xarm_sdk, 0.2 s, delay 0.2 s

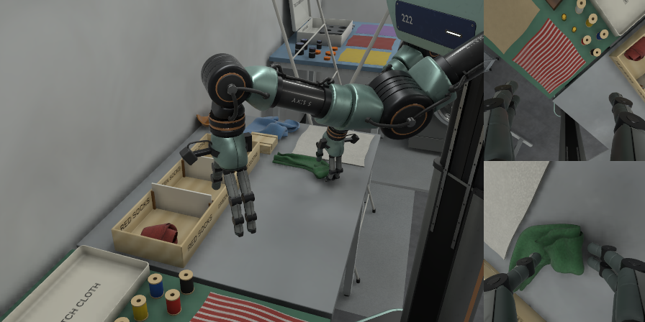R 124 -350 32, -2 -32 -95, 5 95 -32, 67, tips 0 -43 145, 12 41 147, -12 42 147. L 613 96 312, 0 0 -100, 0 -100 0, 126, tips 0 75 145, 12 -74 147, -12 -74 147. Base. Camera 850 755 800, -32 -81 -50, -93 38 -1
right.set_servo_cartesian([124.1, -350.4, 32.4, -161.4, 0.0, 177.3])
right.set_gripper_position(451)
right.move_thumb(0.0, -42.5, 145.3)
right.move_index(11.5, 41.5, 146.6)
right.move_middle(-11.5, 41.7, 146.8)
left.set_servo_cartesian([612.7, 96.1, 312.4, -179.9, 0.1, 0.0])
left.set_gripper_position(850)
left.move_thumb(0.0, 75.1, 145.4)
left.move_index(11.5, -74.1, 146.5)
left.move_middle(-11.5, -74.1, 146.5)
base.move(0.0, 0.0, 0.0)

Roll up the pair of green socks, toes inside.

right.set_servo_cartesian([123.2, -340.2, 33.2, -158.5, 0.1, 177.3])
right.set_gripper_position(369)
right.move_thumb(0.0, -35.5, 145.3)
right.move_index(11.5, 35.8, 146.6)
right.move_middle(-11.5, 35.5, 146.9)
left.set_servo_cartesian([612.6, 96.9, 312.4, -180.0, 0.2, 0.0])
